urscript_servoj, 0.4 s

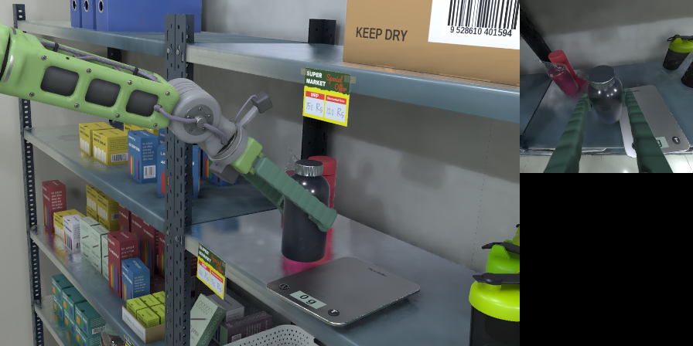R joints -31 -4 111 13 22 -15, 605 350 1505, 63 47 -62, 59 -81 -1, 79. Torso joints 172. Camera 445 -664 1844, 7 96 -26, 100 -6 4
servoj([-0.5393, -0.0737, 1.9386, 0.2201, 0.3798, -0.2563])
rq_move(112)
set_torso([0.172])

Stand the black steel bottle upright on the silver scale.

servoj([-0.4472, -0.0384, 1.9030, 0.0468, 0.3683, -0.0551])
rq_move(138)
